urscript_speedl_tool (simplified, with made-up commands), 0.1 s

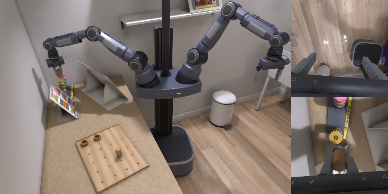R -664 689 1331, 1 100 0, 90 0 44, 25. L 644 609 1001, 0 100 0, -100 0 -8, 110. Base. Camera 1730, -3 57 82, 100 5 0

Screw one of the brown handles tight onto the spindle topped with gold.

right: speedl(in_tool([0.041, -0.009, 0.031, -0.04, -0.01, -0.34]), a=5)
right: rq_move(255)
left: speedl(in_tool([0.000, 0.000, 0.000, 0.00, 0.00, 0.00]), a=5)
left: rq_move(0)
set_base([0.000, 0.000, 0.00])
